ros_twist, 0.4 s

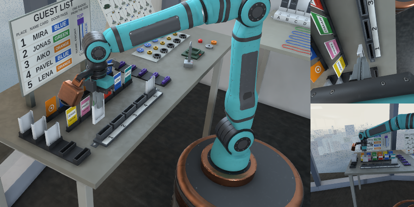R 500 415 904, 0 0 -100, -100 8 0, 0. Camera -102 1331 1666, 32 -76 -57, -91 -42 6

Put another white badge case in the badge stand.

twist: {linear: {x: -0.056, y: -0.232, z: -0.004}, angular: {x: 0.00, y: 0.00, z: 0.00}}
gripper: {position: 0.000}
